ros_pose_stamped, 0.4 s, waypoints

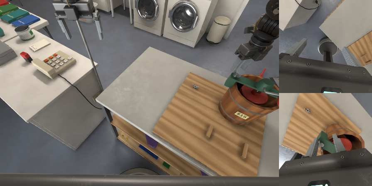R 584 -445 248, 0 0 -100, 26 -96 0, 44. L 594 212 395, 0 0 -100, 0 -100 0, 110. Camera 123 2 687, 58 1 -81, 1 -100 0
right_pose: {position: {x: 0.5838, y: -0.4447, z: 0.2480}, orientation: {x: -0.991, y: -0.133, z: 0.002, w: 0.001}}
right_gripper: {position: 0.0441}
left_pose: {position: {x: 0.5944, y: 0.2122, z: 0.3950}, orientation: {x: 1.000, y: 0.000, z: 0.000, w: 0.000}}
left_gripper: {position: 0.1100}

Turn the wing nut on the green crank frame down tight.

right_pose: {position: {x: 0.5642, y: -0.4724, z: 0.2476}, orientation: {x: -0.982, y: -0.189, z: 0.000, w: 0.002}}
right_gripper: {position: 0.0438}
left_pose: {position: {x: 0.5942, y: 0.2112, z: 0.3954}, orientation: {x: 1.000, y: -0.001, z: -0.001, w: 0.000}}
